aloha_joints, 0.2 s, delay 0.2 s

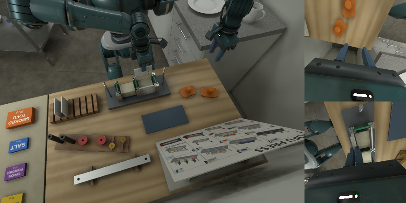R joints 123 8 -109 101 -59 73 -7, 364 34 145, 0 0 -100, 100 0 0, 4. L joints 129 68 -115 106 -74 98 -53, 410 350 181, 0 1 -100, -100 0 0, 42. Torso joints 393. Base. Camera 794 -44 669, -44 12 -89, 28 96 -1
[2.250, 1.182, -2.004, 1.855, -1.286, 1.702, -0.932, 0.39, 2.154, 0.133, -1.896, 1.765, -1.021, 1.267, -0.122, 0.04, 0.393, 0.000, 0.000, 0.000]

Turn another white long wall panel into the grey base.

[2.250, 1.182, -2.004, 1.855, -1.286, 1.702, -0.932, 0.39, 2.149, 0.132, -1.900, 1.768, -1.027, 1.261, -0.119, 0.00, 0.393, 0.000, 0.000, 0.000]
